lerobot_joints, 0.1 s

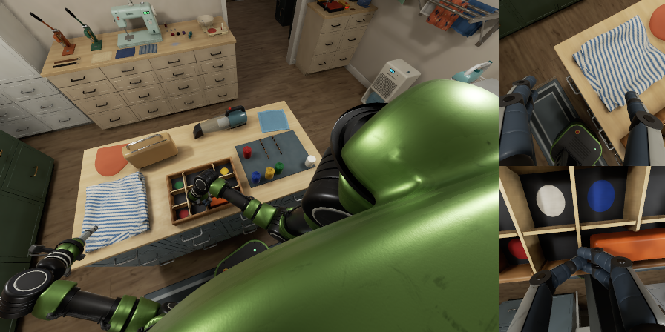R joints -25 0 95 29 -71 125, 444 -6 73, -1 -5 -100, -25 -97 5, 0, tips 0 -1 141, 12 2 144, -12 2 144. L joints 38 -6 124 40 -88 89, 467 434 245, 40 31 -86, 63 -77 1, 126, tips 0 75 145, 12 -74 147, -12 -74 147. Torso joints 818. Base. Head -34 60. Camera 90 -38 933, 41 -28 -87, -56 -83 0
{"right_j1.pos": -24.6, "right_j2.pos": -0.3, "right_j3.pos": 94.9, "right_j4.pos": 29.4, "right_j5.pos": -71.5, "right_j6.pos": 125.3, "right_grip.pos": 0, "right_thumb_x.pos": 0.0, "right_thumb_y.pos": -1.1, "right_thumb_z.pos": 141.2, "right_index_x.pos": 11.5, "right_index_y.pos": 2.3, "right_index_z.pos": 143.9, "right_middle_x.pos": -11.5, "right_middle_y.pos": 1.9, "right_middle_z.pos": 144.0, "left_j1.pos": 38.3, "left_j2.pos": -5.9, "left_j3.pos": 124.0, "left_j4.pos": 40.0, "left_j5.pos": -87.5, "left_j6.pos": 89.3, "left_grip.pos": 100, "left_thumb_x.pos": 0.0, "left_thumb_y.pos": 75.2, "left_thumb_z.pos": 145.4, "left_index_x.pos": 11.5, "left_index_y.pos": -74.1, "left_index_z.pos": 146.5, "left_middle_x.pos": -11.5, "left_middle_y.pos": -74.1, "left_middle_z.pos": 146.5, "t1.pos": 818.3, "forward.pos": 0.0, "left.pos": 0.0, "turn_left.pos": 0.0, "pan.pos": -34.1, "tilt.pos": 60.2}

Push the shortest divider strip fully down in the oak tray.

{"right_j1.pos": -24.6, "right_j2.pos": -0.2, "right_j3.pos": 93.4, "right_j4.pos": 29.6, "right_j5.pos": -70.3, "right_j6.pos": 124.6, "right_grip.pos": 0, "right_thumb_x.pos": 0.0, "right_thumb_y.pos": -0.3, "right_thumb_z.pos": 140.8, "right_index_x.pos": 11.5, "right_index_y.pos": 0.8, "right_index_z.pos": 143.4, "right_middle_x.pos": -11.5, "right_middle_y.pos": -0.6, "right_middle_z.pos": 143.6, "left_j1.pos": 38.3, "left_j2.pos": -5.9, "left_j3.pos": 124.0, "left_j4.pos": 40.0, "left_j5.pos": -87.5, "left_j6.pos": 89.3, "left_grip.pos": 100, "left_thumb_x.pos": 0.0, "left_thumb_y.pos": 75.2, "left_thumb_z.pos": 145.4, "left_index_x.pos": 11.5, "left_index_y.pos": -74.1, "left_index_z.pos": 146.5, "left_middle_x.pos": -11.5, "left_middle_y.pos": -74.1, "left_middle_z.pos": 146.5, "t1.pos": 818.3, "forward.pos": 0.1, "left.pos": 0.0, "turn_left.pos": 0.0, "pan.pos": -34.0, "tilt.pos": 60.2}
